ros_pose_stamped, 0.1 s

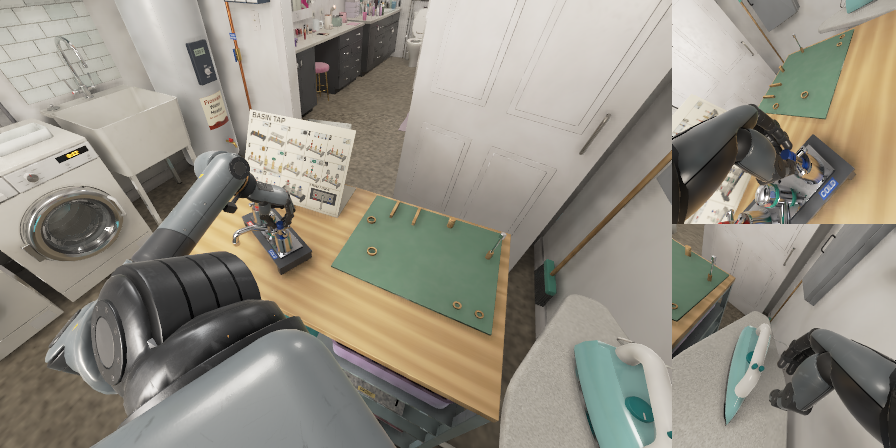R 526 -238 1109, 0 0 -100, 98 18 0, 34, tips 17 21 123, 26 72 125, 6 72 125, -15 72 121. L 281 576 1030, 1 1 -100, -97 23 -1, 13, tips 17 -30 124, 25 -61 124, 6 -60 125, -13 -42 58. Base. Head 54 45. Camera 98 66 1545, 42 57 -71, 81 -59 0
right_pose: {position: {x: 0.5264, y: -0.2376, z: 1.1086}, orientation: {x: 0.640, y: 0.768, z: -0.001, w: 0.001}}
right_gripper: {position: 0.0341}
right_thumb: {thumb_x: 0.0166, thumb_y: 0.0215, thumb_z: 0.1234}
right_index: {index_x: 0.0258, index_y: 0.0721, index_z: 0.1248}
right_middle: {middle_x: 0.0056, middle_y: 0.0720, middle_z: 0.1245}
right_ring: {ring_x: -0.0149, ring_y: 0.0724, ring_z: 0.1210}
left_pose: {position: {x: 0.2810, y: 0.5759, z: 1.0298}, orientation: {x: -0.620, y: 0.784, z: 0.000, w: 0.009}}
left_gripper: {position: 0.0134}
left_thumb: {thumb_x: 0.0167, thumb_y: -0.0303, thumb_z: 0.1237}
left_index: {index_x: 0.0248, index_y: -0.0608, index_z: 0.1244}
left_middle: {middle_x: 0.0056, middle_y: -0.0597, middle_z: 0.1250}
left_ring: {ring_x: -0.0134, ring_y: -0.0419, ring_z: 0.0581}
base: {forward: 0.0000, left: 0.0000, turn_left: 0.000}
head: {pan: 0.938, tilt: 0.787}

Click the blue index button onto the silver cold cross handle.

right_pose: {position: {x: 0.5265, y: -0.2378, z: 1.1085}, orientation: {x: 0.640, y: 0.768, z: -0.001, w: 0.001}}
right_gripper: {position: 0.0345}
right_thumb: {thumb_x: 0.0167, thumb_y: 0.0212, thumb_z: 0.1237}
right_index: {index_x: 0.0259, index_y: 0.0725, index_z: 0.1248}
right_middle: {middle_x: 0.0056, middle_y: 0.0722, middle_z: 0.1241}
right_ring: {ring_x: -0.0150, ring_y: 0.0725, ring_z: 0.1210}
left_pose: {position: {x: 0.2810, y: 0.5760, z: 1.0260}, orientation: {x: -0.620, y: 0.784, z: 0.000, w: 0.009}}
left_gripper: {position: 0.0004}
left_thumb: {thumb_x: 0.0197, thumb_y: -0.0584, thumb_z: 0.1127}
left_index: {index_x: 0.0237, index_y: -0.0482, index_z: 0.1195}
left_middle: {middle_x: 0.0056, middle_y: -0.0457, middle_z: 0.1179}
left_ring: {ring_x: -0.0133, ring_y: -0.0421, ring_z: 0.0587}
head: {pan: 0.940, tilt: 0.787}
